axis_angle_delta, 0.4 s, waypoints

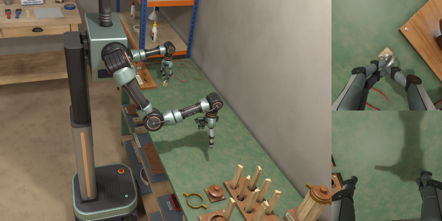R 529 -366 141, 0 0 -100, 0 100 0, 126, tips 0 -75 146, 12 74 147, -12 74 147. L 517 352 64, 0 0 -100, -73 68 1, 0, tips 0 6 146, 12 -7 147, -12 -5 147. Base. Camera -105 -1415 1246, 27 73 -62, 96 -28 9

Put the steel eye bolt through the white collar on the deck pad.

right position: 0.0 0.0 0.0; rotation: -0.74 -0.68 0.00 0.1; thumb: 0.0 0.0 0.0; index: 0.0 0.0 0.0; middle: 0.0 0.0 0.0
left position: -1.7 2.5 5.7; rotation: 0.01 0.00 1.00 6.0; gripper: 0.0; thumb: 0.0 -0.9 -0.4; index: 0.0 0.4 -0.2; middle: 0.0 0.6 -0.3
base: 0.0 0.0 0.0
